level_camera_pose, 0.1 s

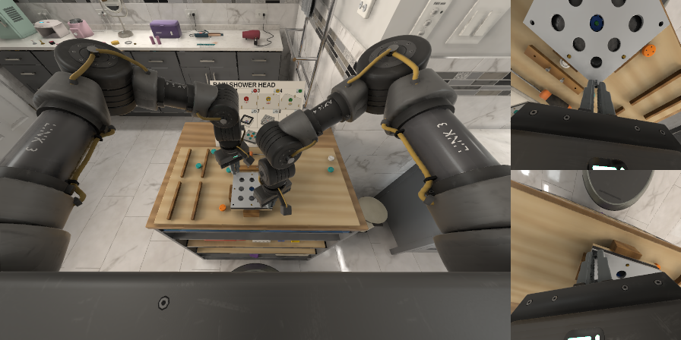R 52 553 252, 0 100 0, -84 0 -54, 8. L -79 539 385, 0 100 0, -85 0 -53, 8. Base. Head 0 54. Camera 645, 0 81 58, 100 0 0
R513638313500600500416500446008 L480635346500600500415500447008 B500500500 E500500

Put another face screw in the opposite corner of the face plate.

R513639313500600500416500446000 L480635346500600500415500447000
